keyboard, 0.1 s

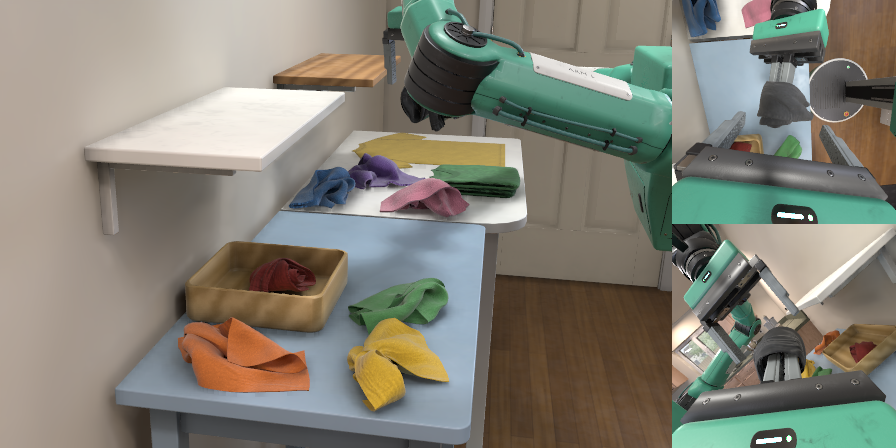R 155 227 1455, -44 -13 -89, -79 52 32, 4. L 156 189 1424, 8 98 18, 90 0 -44, 110. Base. Camera 1328, 0 31 95, 100 -1 0

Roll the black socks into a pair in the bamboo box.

R> x4 L> d1 f8 k1
